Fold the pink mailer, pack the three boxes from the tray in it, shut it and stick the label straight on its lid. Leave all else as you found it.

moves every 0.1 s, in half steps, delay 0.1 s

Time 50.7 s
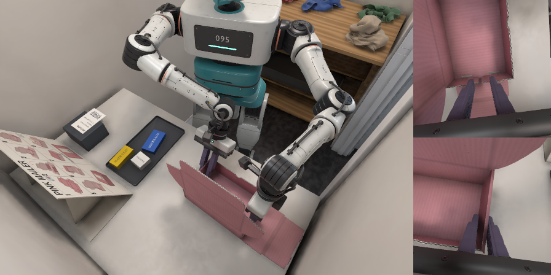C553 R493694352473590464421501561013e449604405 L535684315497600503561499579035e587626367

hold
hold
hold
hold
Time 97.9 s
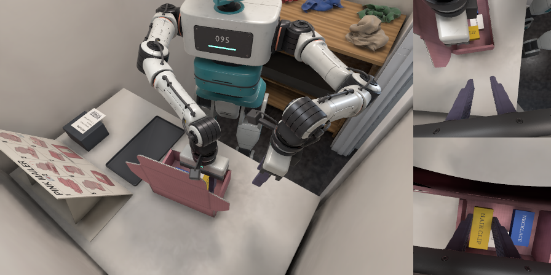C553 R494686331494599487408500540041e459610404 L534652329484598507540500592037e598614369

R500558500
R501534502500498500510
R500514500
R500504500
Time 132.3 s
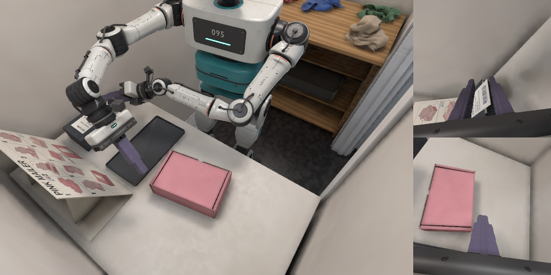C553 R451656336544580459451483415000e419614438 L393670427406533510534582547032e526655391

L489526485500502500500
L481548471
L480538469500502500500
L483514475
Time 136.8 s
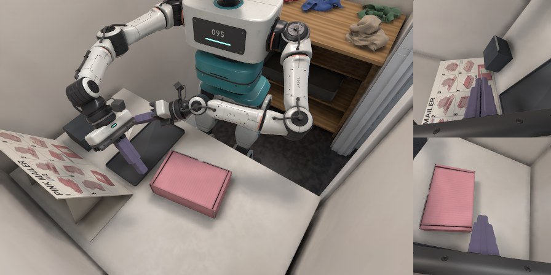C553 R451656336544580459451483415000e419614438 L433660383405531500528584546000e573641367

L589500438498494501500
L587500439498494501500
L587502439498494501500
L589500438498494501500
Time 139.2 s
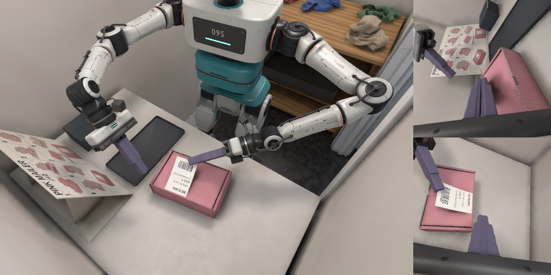C553 R454658336544580460451484414000e421615436 L483672353405529488520587546000e616627377

R596564496507494497500 L503530507
R588562497507496497500 L502522504
R567560500506496498500 L501510502
R543556499504498498500 L501502502500500500513
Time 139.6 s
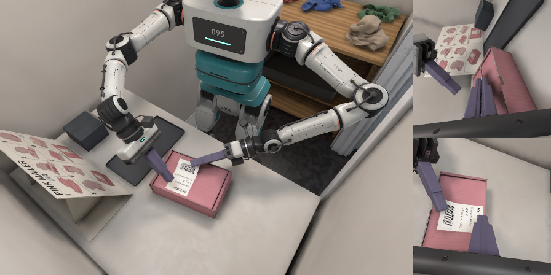C553 R473672335548581467454491412000e429622431 L484677355405528488520587546000e616631378

R519548498 L499496503
R504534500e502514499 L499492503
R501516502e498504501
L502498504
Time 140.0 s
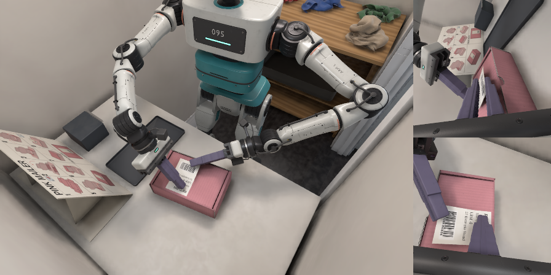C553 R477679335549581467454491411000e430625431 L484676355405528488520587546013e617631378

L507500512
L510500519
L509500522
L509504527
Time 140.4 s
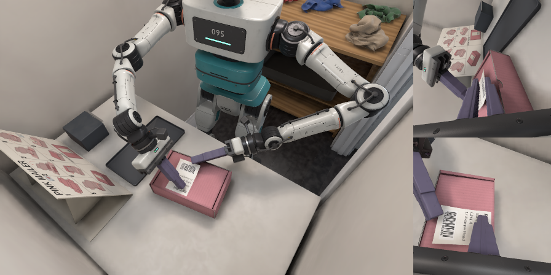C553 R477680335548581467454491411000e430625431 L485676358405528488520587546013e620634381

L518512542
L525520553
L516542532
R502510504 L502560504
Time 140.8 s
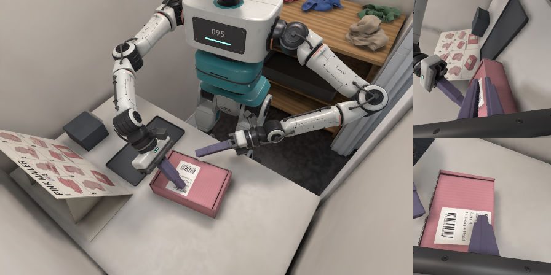C553 R477680335548581467454491411000e430625431 L489679367405529488520587546013e625642389

R507510517 L495546493
R515510535
R521512550
R522510551e460498528
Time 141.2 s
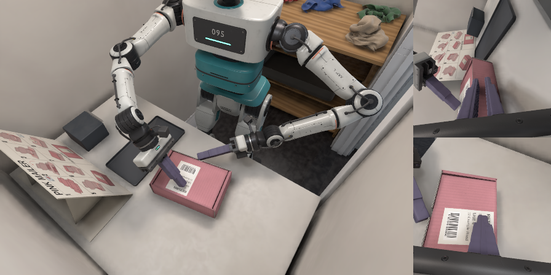C553 R479680339548581466454490412000e424626435 L489686367404527488519587545014e624644388

R522510551e469494520
R524510551e472496521
R521508550
R520508548
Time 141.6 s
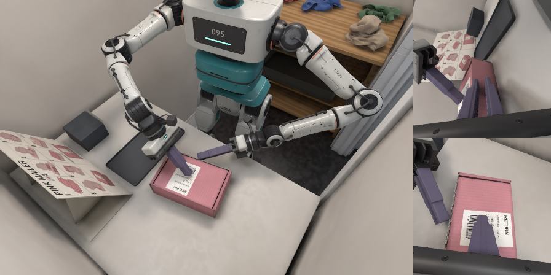C553 R483680349548581466454490412000e417624440 L489686367405527488519587545014e624645388

R514508533
hold
R503506507
hold
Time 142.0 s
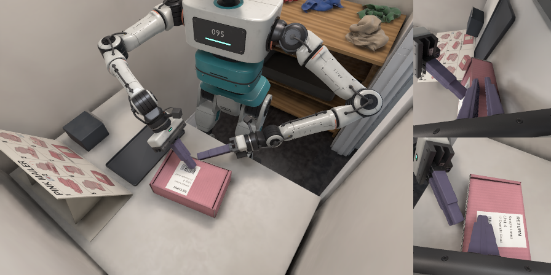C553 R485680354548581466454491412000e415624441 L489686367405527488519587545014e624645388

R502502504502498499540 L501504497502500495527
R496474502 L513488505502500484500
R484442498 L530466513503498472500
R463428494 L537446506506498467500e521432498
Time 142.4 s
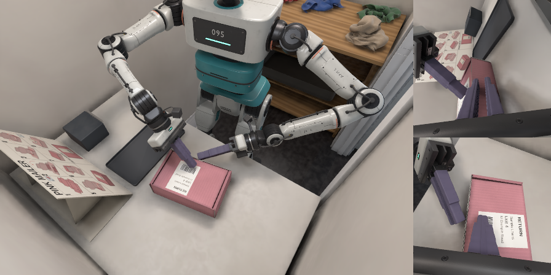C553 R485677354549581468455492411000e414622442 L491684368407535488526585546015e626638388

R445436493 L538440492505500465500
R436442488 L537436484505502465500
R434446489 L538434477505502465500
R435446491 L538432477506500467500
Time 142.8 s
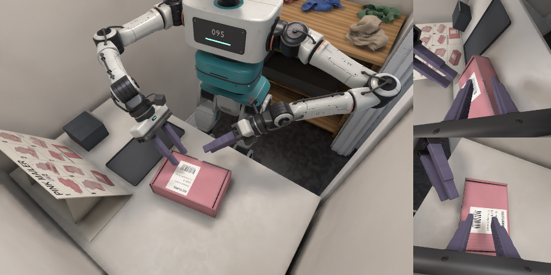C553 R473662352549581468455492411040e412617444 L499671366419558489547574549041e628626386

R440448491e496470506 L536434478506500467500
R460466493e499476503 L524458485504500479500
hold
R500502500 L501502497
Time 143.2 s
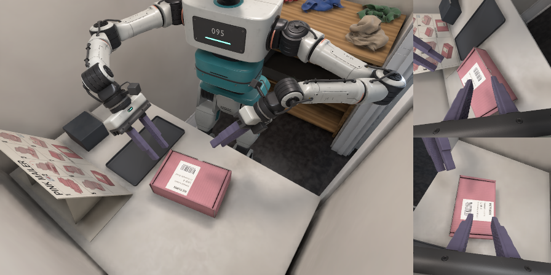C553 R462654351549581468455492411040e412613444 L506659362432573491560562551041e625622383

L499500498500500500500
hold
hold
hold
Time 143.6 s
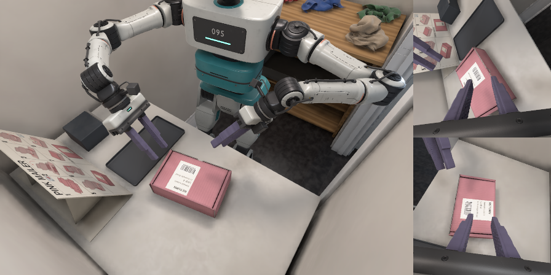C553 R462654351549581468455492411040e412613445 L506659362432573491560562551041e624622383

hold
R500500500
hold
hold
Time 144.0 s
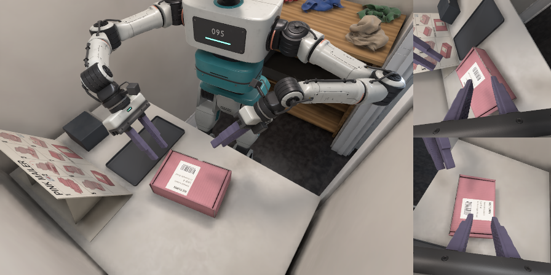C553 R462654351549581468455492411040e412613445 L506659362432573491560562551041e624622383

hold
hold
hold
hold
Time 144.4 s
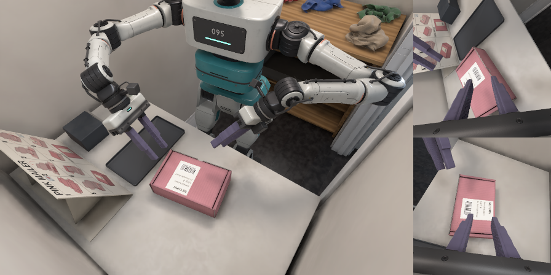C553 R462654351549581468455492411040e412613444 L506660362432573491560562551041e624622383

done
